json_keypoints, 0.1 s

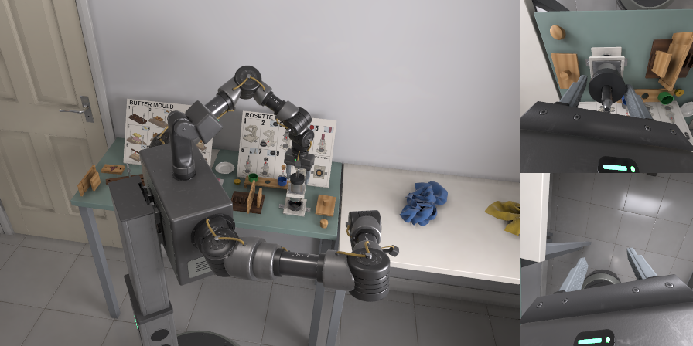R 540 -343 153, 30 -6 -95, -17 -99 1, 72. L 568 213 163, -1 0 -100, -66 75 0, 67. Base. Camera -225 -1092 1368, 34 71 -61, 91 -42 1
{"right": {"points": [503.9, -335.6, 266.9, 548.2, -297.3, 152.5, 532.4, -387.8, 153.0]}, "left": {"points": [568.9, 213.2, 282.5, 539.0, 245.5, 162.7, 596.4, 180.1, 162.4]}, "base": [0.0, 0.0, 0.000]}

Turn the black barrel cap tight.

{"right": {"points": [503.5, -335.6, 267.1, 547.8, -297.4, 152.7, 532.0, -387.9, 153.2]}, "left": {"points": [568.0, 212.2, 283.4, 533.0, 239.9, 163.8, 600.6, 185.2, 163.0]}}
